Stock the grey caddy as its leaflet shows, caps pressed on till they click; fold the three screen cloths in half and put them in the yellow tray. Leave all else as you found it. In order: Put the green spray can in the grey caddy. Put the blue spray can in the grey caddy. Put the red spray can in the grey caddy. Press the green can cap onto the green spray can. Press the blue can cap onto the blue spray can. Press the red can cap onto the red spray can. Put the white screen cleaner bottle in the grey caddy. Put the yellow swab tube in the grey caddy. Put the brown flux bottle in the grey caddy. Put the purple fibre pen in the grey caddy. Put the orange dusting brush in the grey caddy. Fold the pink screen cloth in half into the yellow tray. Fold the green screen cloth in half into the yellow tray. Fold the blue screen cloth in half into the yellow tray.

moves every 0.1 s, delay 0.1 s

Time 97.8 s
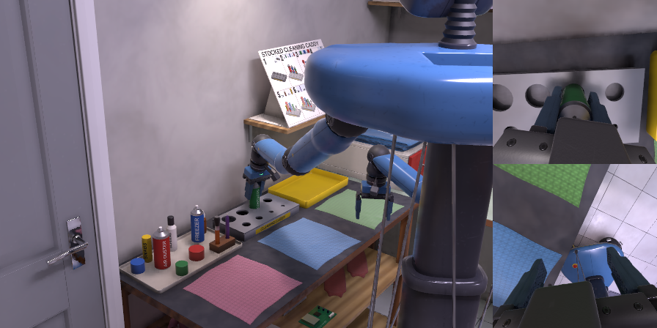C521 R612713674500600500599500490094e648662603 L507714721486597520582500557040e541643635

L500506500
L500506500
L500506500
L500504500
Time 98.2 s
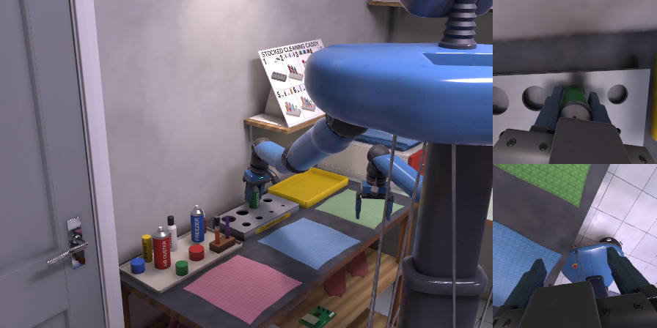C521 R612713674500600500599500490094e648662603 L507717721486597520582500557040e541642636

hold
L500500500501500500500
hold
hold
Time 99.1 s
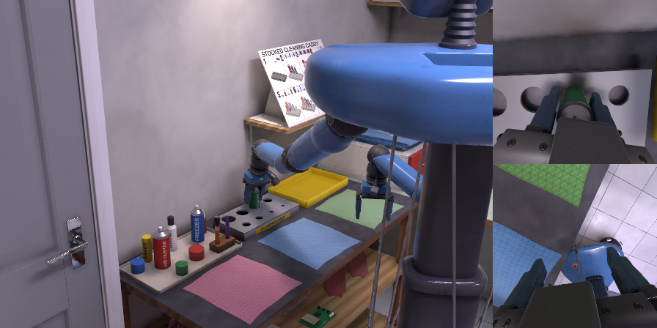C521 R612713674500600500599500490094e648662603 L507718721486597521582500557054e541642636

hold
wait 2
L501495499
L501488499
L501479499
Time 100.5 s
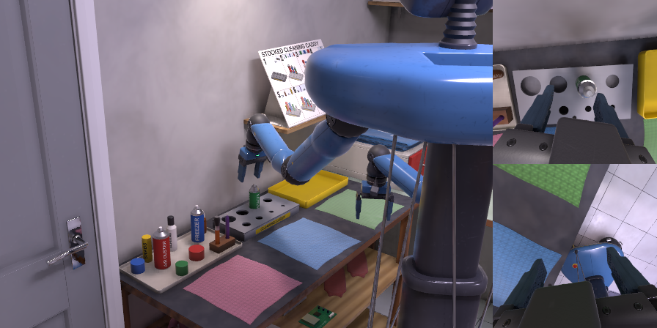C521 R613713674500600500599500490094e648662603 L502692714485597521583500556062e539650628

L469499468500502500500
L470499468500502500500
L470499468500502500500
L470499468500502500500
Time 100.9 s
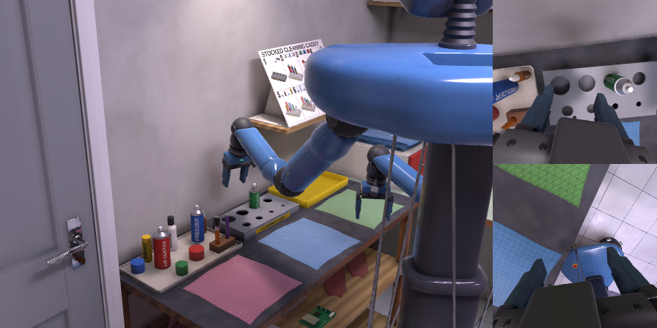C521 R612713674500600500599500490094e648662603 L488691700486597522585500553062e534655619

L470499469500502500500
L470499469499502500500
L469499468499502500500
L470499469500502500500
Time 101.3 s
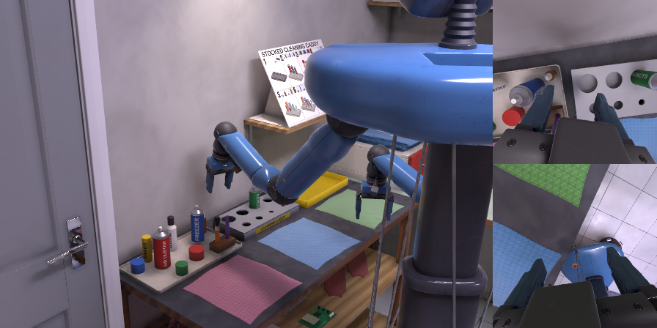C521 R612713674500600500599500490094e648662603 L475691686487597522586500551062e529658612

L471501469500502500500
L473510471500502501500
L477521476
L486532486500501500500
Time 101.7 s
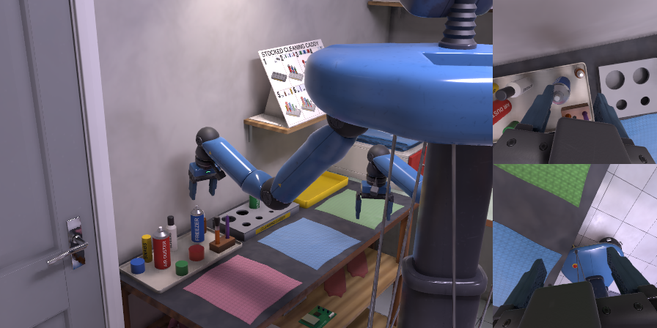C521 R612713674500600500599500490094e648662603 L462693672488597523588500548062e524659606

L495539494
L499538499
L501532500
L501522500
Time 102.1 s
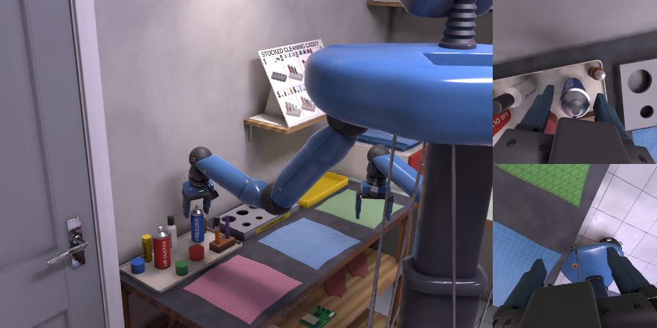C521 R612713674500600500599500490094e648662603 L458709669488597523588500547062e524661602

L501514500
L500506500
hold
hold
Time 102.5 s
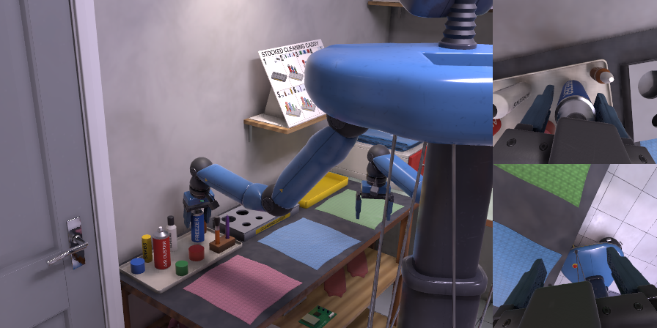C521 R612713674500600500599500490094e648662603 L458716669488597523588500547062e525662602

L500500500500500500460
L500500500500500500460
L500499500500500500460
hold
L500499500500500500460
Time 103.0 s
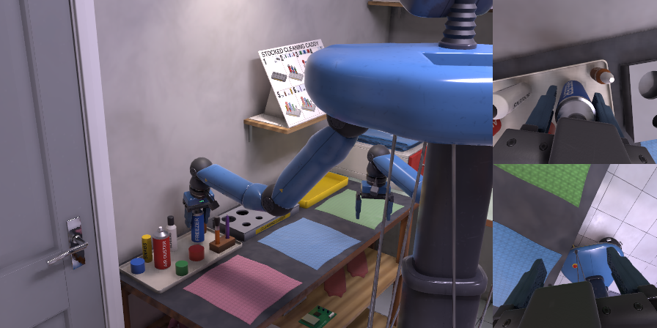C521 R612713674500600500599500490094e648662603 L458716669488597523588500547047e524661602

L500499500500500500490
L500499500500500500490
L500499499500500500490
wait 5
L501495500
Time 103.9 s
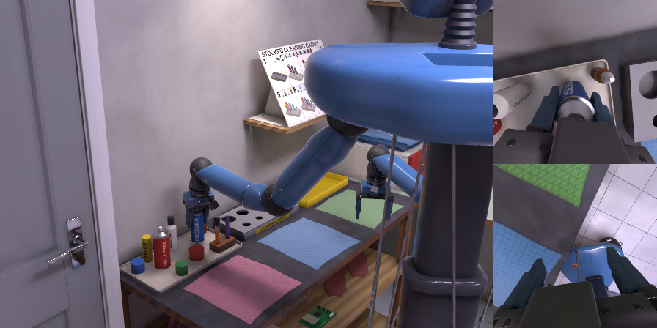C521 R612713674500600500599500490094e648662603 L458716669488597523588500547047e524661602

L501489500
L501480499
L503472499500499500500
L511469503500497500500
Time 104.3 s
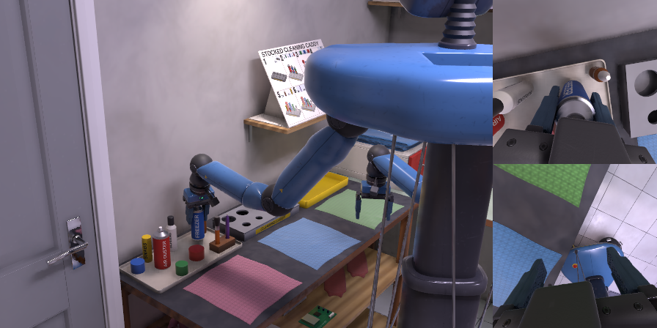C521 R612713674500600500599500490094e648662603 L458711669488597523588500547047e525662602

L521471508500495500500
L529481514500492500500
L534491520500490500500
L534497525500490500500
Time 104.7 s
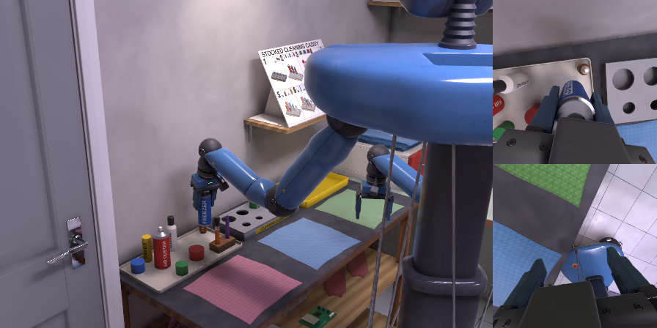C521 R612713674500600500599500490094e648662603 L466700672486597522584500554047e528663603

L531498529500491500500
L527499531500493499500
L525500533500494499500
L524500534500494500500
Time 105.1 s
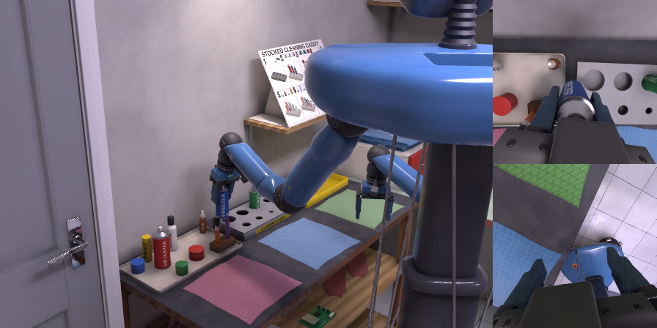C521 R612713674500600500599500490094e648662603 L480699684483597519576500565047e534662609

L524500535500495500500
L524500535501495500500
L523501533501495500500
L518506526500496500500
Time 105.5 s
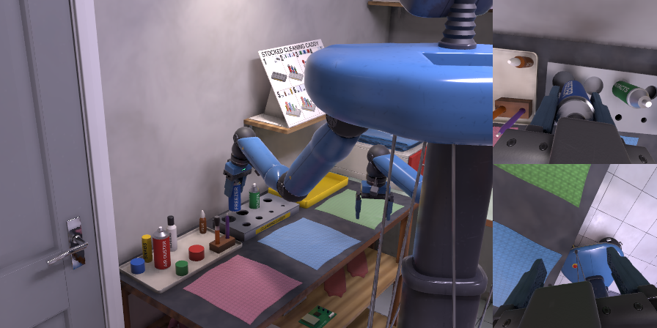C521 R612713674500600500599500490094e648662603 L491700700482597518570500571047e537657619

L513511518500497500500
L506512509
L502509502
L500504499
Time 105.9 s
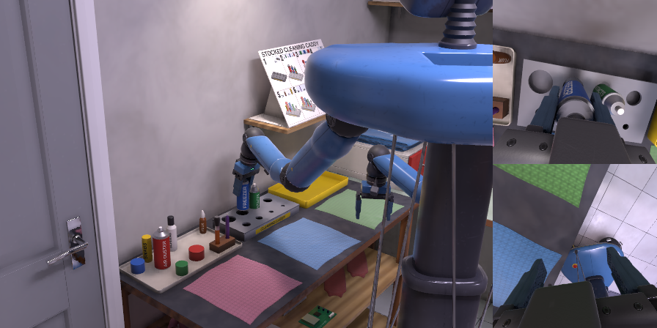C521 R612713674500600500599500490094e648662603 L496704708481597517567500574047e539653625

hold
hold
hold
L500500499
L500501499
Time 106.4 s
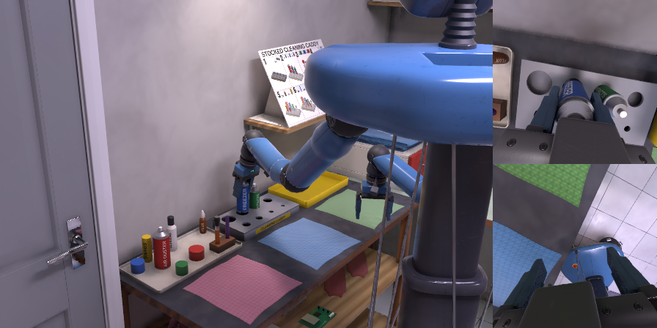C521 R612713674500600500599500490094e648662603 L496706708481597517567500574047e539653625

L500503499
L500505500
L500507500
L500507499
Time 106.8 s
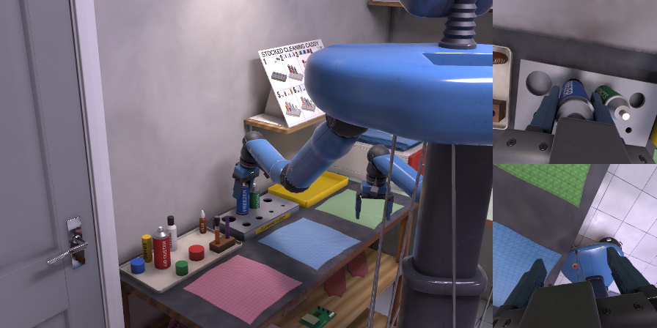C521 R612713674500600500599500490094e648662603 L496707708481597517567500574047e539653625

L500507499
L500508499
L501508500
L501507500
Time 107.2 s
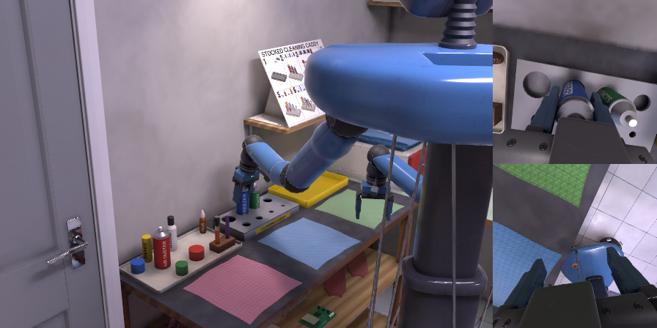C521 R612713674500600500599500490094e648662603 L496711708481597517567500574047e539653624

L500507500
L500506500
L500503500
L500502499
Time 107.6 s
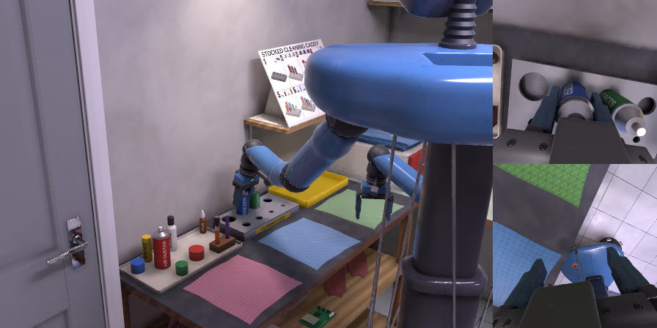C521 R612713674500600500599500490094e648662603 L496715708481597517567500574047e539653625

hold
hold
L500501500500500500515
L500501500500500500509
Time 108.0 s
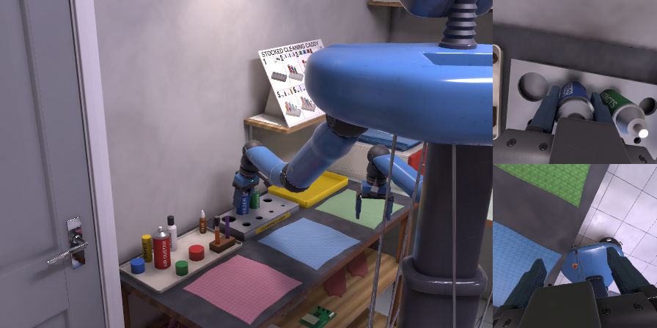C521 R612713674500600500599500490094e648662603 L496715708481597517567500574047e539653625

hold
hold
hold
hold
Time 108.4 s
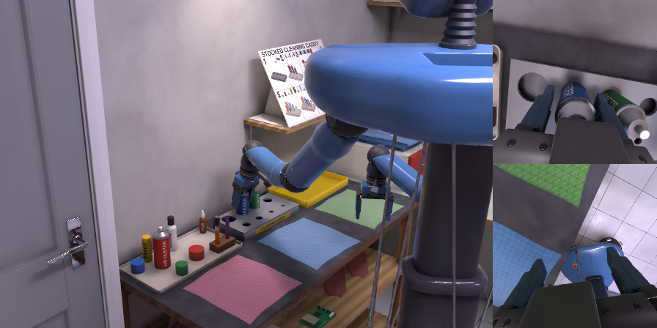C521 R612713674500600500599500490094e648662603 L496716708481597517567500574062e539653625

hold
hold
L500494499
L501488499
L501479499
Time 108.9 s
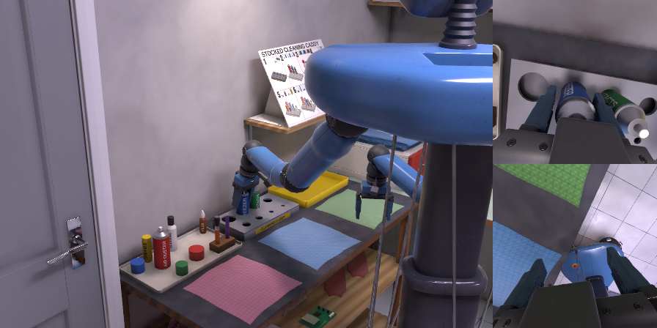C521 R612713674500600500599500490094e648662603 L496715708481597517567500574056e539653624

L501471499
L500463498
L498460496500500500505
L491465487500499500500
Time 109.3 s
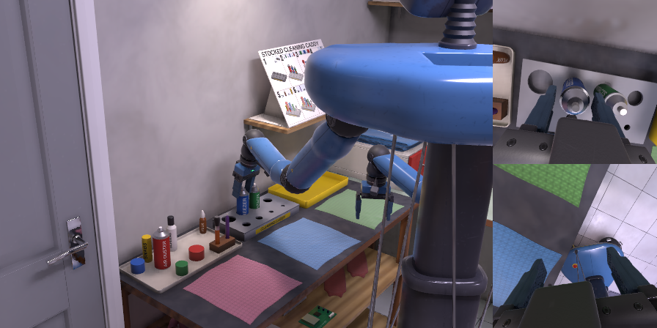C521 R612713674500600500599500490094e648662603 L497703707481597517567500574056e539654624

L483473477499498500503
L476485470499497500500
L473495467500497500500
L473500465500497500500
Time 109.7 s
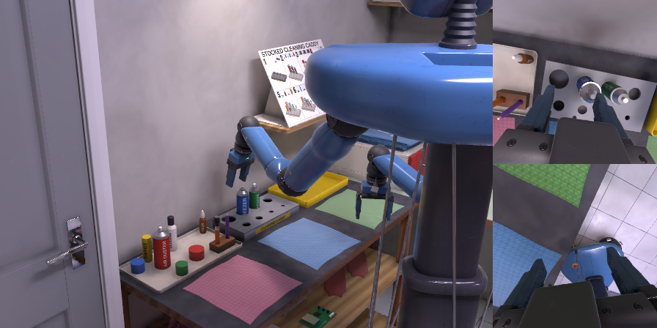C521 R612713674500600500599500490094e648662603 L490690699480597517565500576061e537656620

L472500465500497500503
L473500465499497500500
L473500465499497500505
L473499465500497500500
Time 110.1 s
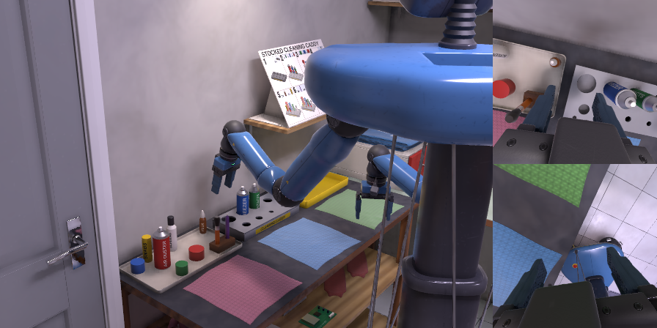C521 R612713674500600500599500490094e648662603 L478691683480597516562500579059e533660612

L472499465500497500506
L472500465500497500500
L473500466
L473500466500498500500
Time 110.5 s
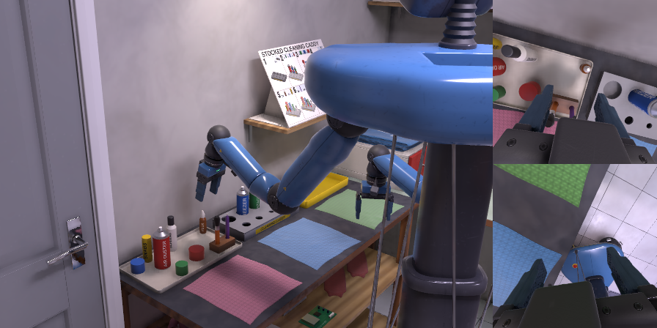C521 R612713674500600500599500490094e648662603 L465690668479597515558500581065e528662605

L473499465499497500503
L473499465499497500500
L473499466500497501500
L473500465500497501500
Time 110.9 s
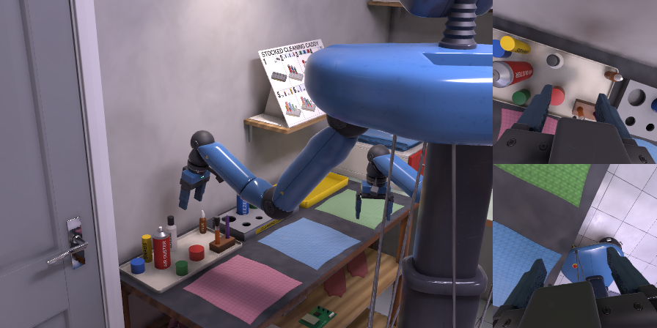C521 R612713674500600500599500490094e648662603 L453690653479597514555500583068e524663599

L473500465500497500503
L472500466500497500500
L473502466500497500500
L476510469500497500500
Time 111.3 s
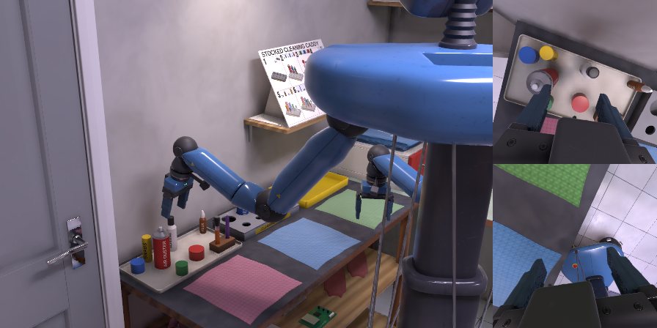C521 R612713674500600500599500490094e648662603 L441690638478597514551500586071e519662593

L480521474
L488532485499499501500
L495539494500499501504
L499537499
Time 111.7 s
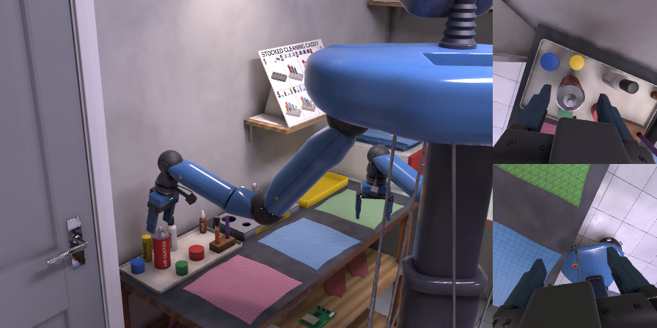C521 R612713674500600500599500490094e648662603 L432699627478597513549500587071e516662588

L501532500
L501523500
L501514500
L501506500500500500497
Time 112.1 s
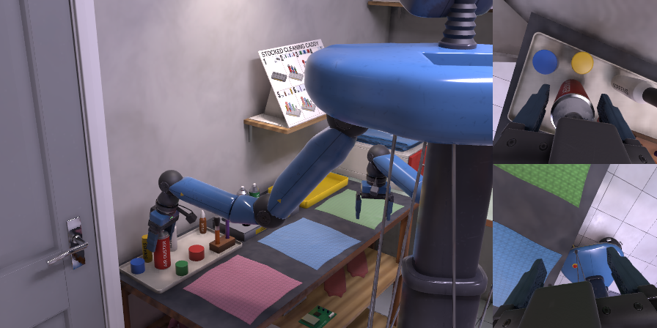C521 R612713674500600500599500490094e648662603 L432714627477597513548500587075e518663587

L501502500
hold
hold
hold
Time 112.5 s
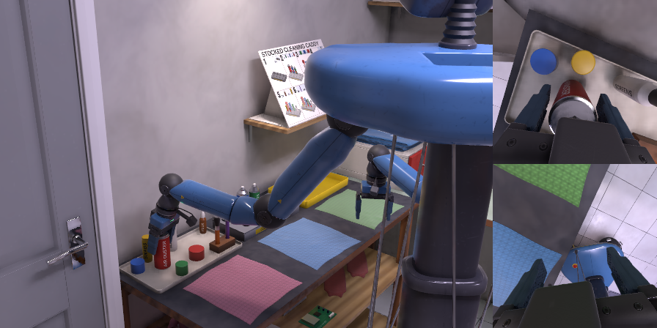C521 R612713674500600500599500490094e648662603 L432715627477597513548500587072e518664587

hold
L499500499500500500494
L499500498500500500460
L499499498500500500460
L500499499500500500460
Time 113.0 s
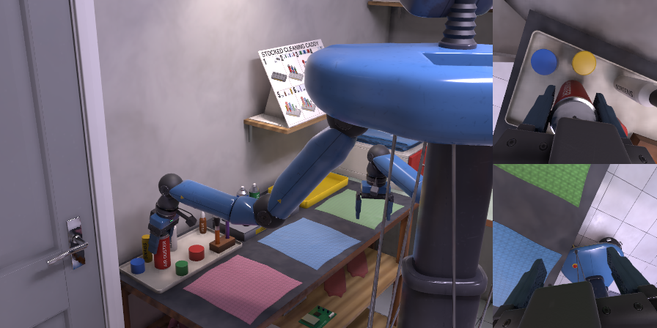C521 R612713674500600500599500490094e648662603 L432715626477597513548500587054e518663587

L500499500500500500490
L500499500500500500490
L500499500500500500490
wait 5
L500494500
L501487500
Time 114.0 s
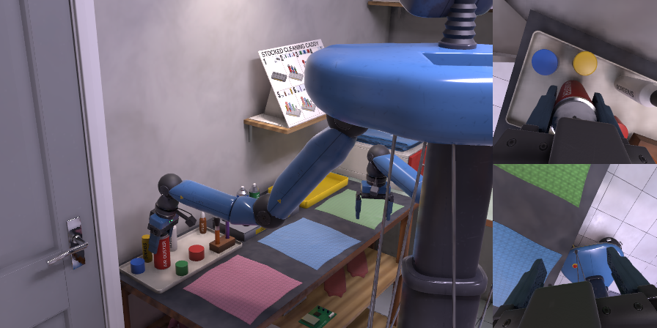C521 R612713674500600500599500490094e648662603 L432715626478597513548500587054e518663587

L501477500
L501469500
L505463505
L511464512500501500500
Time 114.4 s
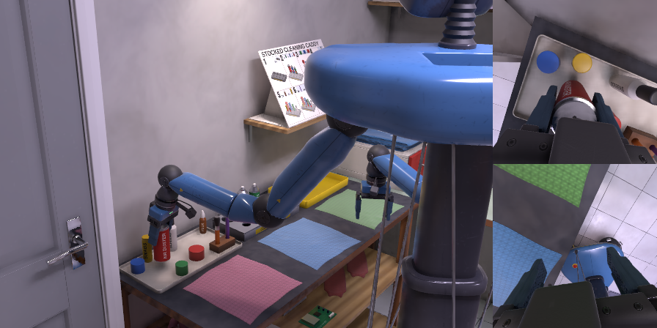C521 R612713674500600500599500490094e648662603 L432706626477597513548500587054e517663587

L519474522500503500500
L526486530500504500500
L529495533499504500500
L530497534500504500500
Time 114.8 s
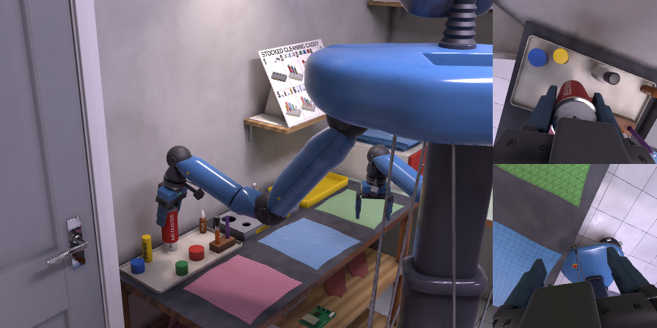C521 R612713674500600500599500490094e648662603 L440695635478596514552500586054e520663591

L530498534500504499500
L530498534500504499500
L530498534500504500500
L530498534500504500500
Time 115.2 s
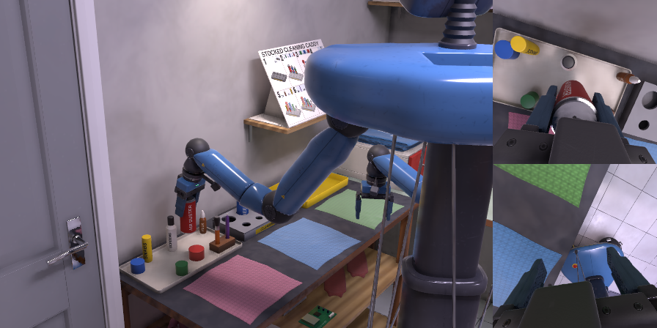C521 R612713674500600500599500490094e648662603 L453694650479597514557500582054e525664596

L530498534501504500500
L530498535501504500500
L529499535500504500500
L527499535500503500500
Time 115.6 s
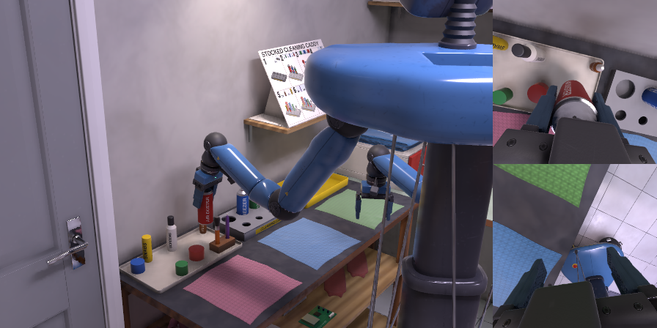C521 R612713674500600500599500490094e648662603 L466694666479597516561500579054e530664602

L524501537
L522502539500501500500
L520504539
L518507537
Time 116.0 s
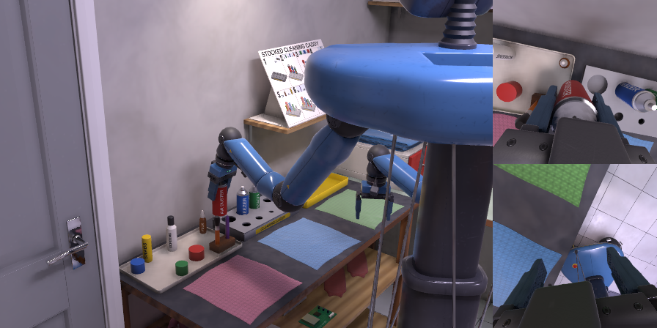C521 R612713674500600500599500490094e648662603 L477695682480597516564501577054e533661610

L513515527
L508520516
L503518506
L501512500
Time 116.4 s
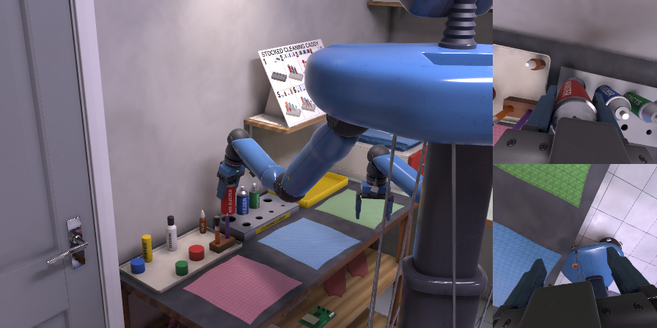C521 R612713674500600500599500490094e648662603 L483702695480597516564501577054e535657617

L500506498
hold
hold
hold
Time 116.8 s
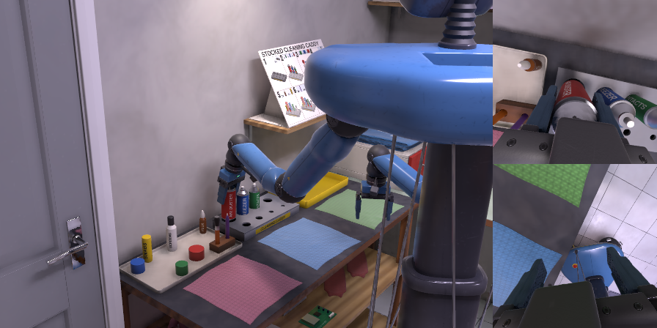C521 R612713674500600500599500490094e648662603 L483705695480597516564501577054e535658617

L500500500
L501501500
L501502500
L501504500
L501506500
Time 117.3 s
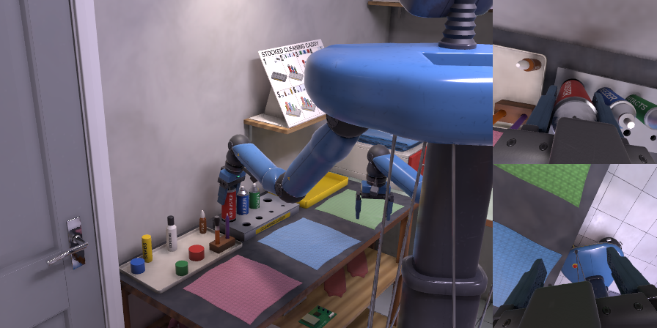C521 R612713674500600500599500490094e648662603 L483706695480597516564501577054e535658617

L500507500
L500508500
L500508499
L500507500
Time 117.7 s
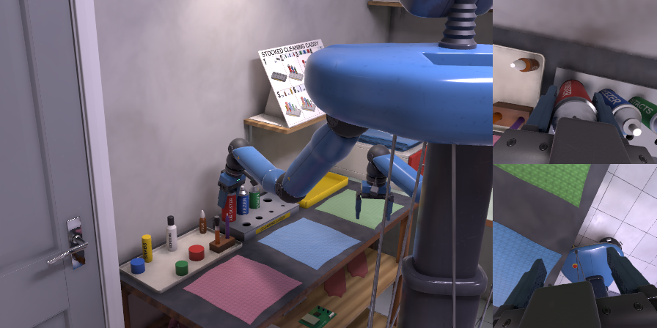C521 R612713674500600500599500490094e648662603 L483710695480597516564501577054e535658616

L500507500
L500506500
L501505499
L501504499
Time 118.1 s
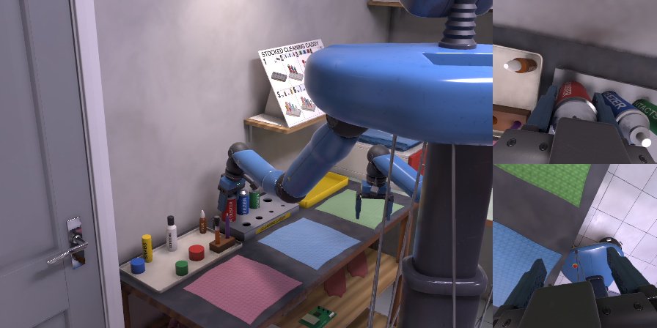C521 R612713674500600500599500490094e648662603 L483713695480597516564501577054e535658616

L500503500
L500500500
hold
hold
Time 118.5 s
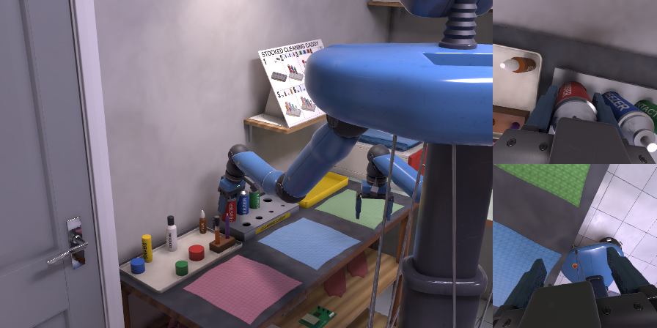C521 R612713674500600500599500490094e648662603 L483715695480597516564500577054e535658616

L500501500500500500514
L500501500500500500509
hold
R500500500
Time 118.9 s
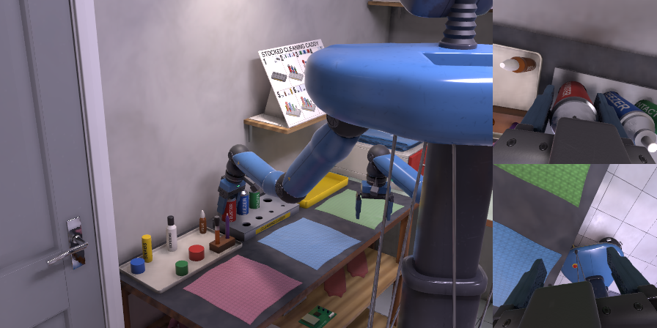C521 R612713674500600500599500490094e648662603 L483715695480597516564500577067e535658616

hold
hold
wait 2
L500494499
L500487499
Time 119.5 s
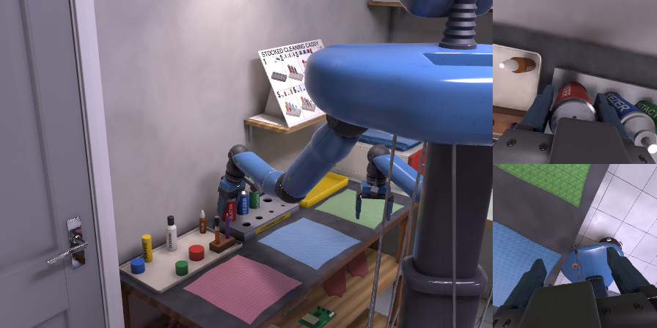C521 R612713674500600500599500490094e648662603 L483715695480597516564500577063e535658616

L501478500
L501471499
L500463498
L499460495
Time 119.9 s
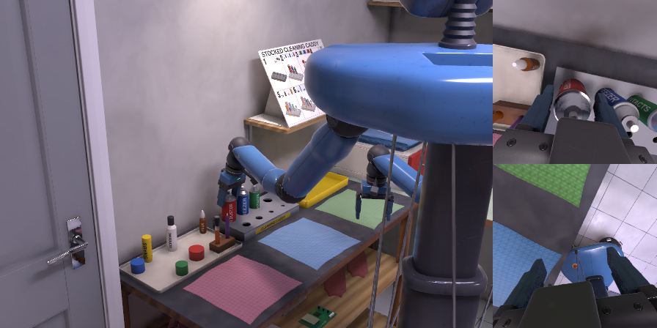C521 R612713674500600500599500490094e648662603 L484706695480597516564500577063e535658616

L494465484
L489476472
L485489464500499499500
L482499459
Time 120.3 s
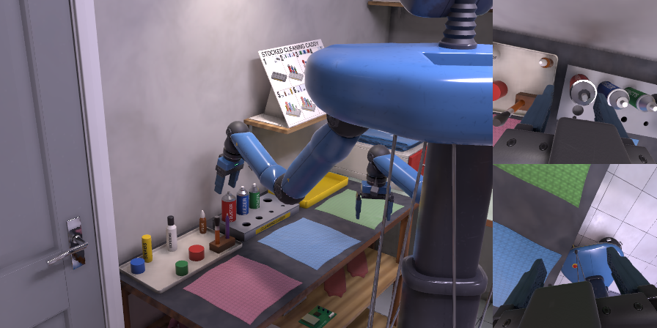C521 R613713674500600500599500490094e648662603 L481691688480597516564500577063e534659614

L481503458500498500500
L483503459
L483503459
L483503459499499500500
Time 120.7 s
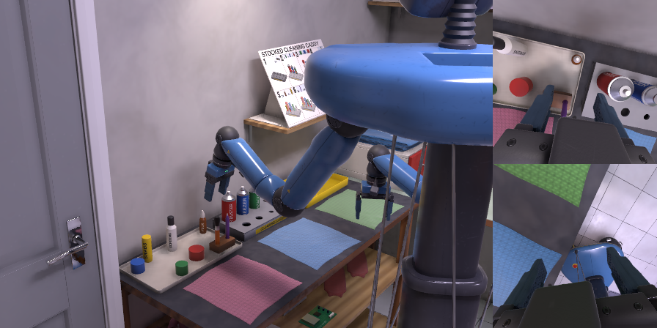C521 R612713674500600500599500490094e648662603 L473692670480597517562499578063e533665604

L482504460499498500500
L482505460500498500500
L483507459
L484510460500499500500
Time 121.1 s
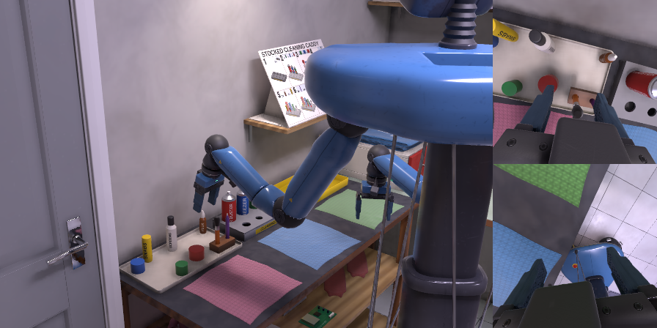C521 R612713674500600500599500490094e648662603 L465693652480597516561499579063e532668594

L485515462499498500500
L485518463
L485520463500499501500
L486523464500499501500
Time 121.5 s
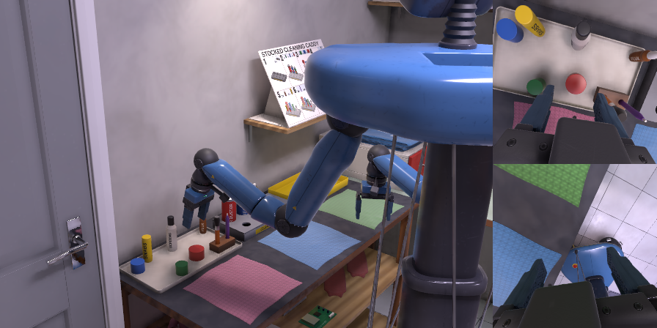C521 R612713674500600500599500490094e648662603 L458700635480597515559500580063e533671586

L487525466500498500500
L488527468
L491531475
L494536483
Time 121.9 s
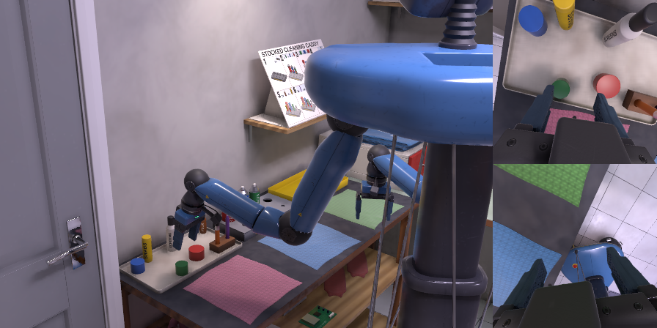C521 R612713674500600500599500490094e648662603 L452711620479597515558499582063e535673580

L497536491
L499531497
L500522500
L501514500
